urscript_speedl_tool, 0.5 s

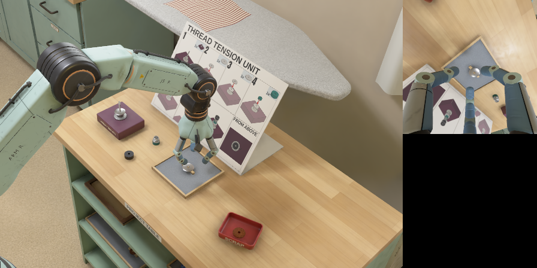R 31 1038 1033, 1 100 0, -90 1 43, 48, tips 0 -32 146, 28 16 147, -27 16 147. Camera 1136, 3 68 73, 100 -5 0

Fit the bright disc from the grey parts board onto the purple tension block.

speedl(in_tool([-0.029, 0.050, 0.065, 0.00, 0.00, -0.24]), a=5)
rq_move(170)
set_thumb([0.000, 0.000, 0.000])
set_index([0.000, 0.000, 0.000])
set_middle([0.000, 0.000, 0.000])
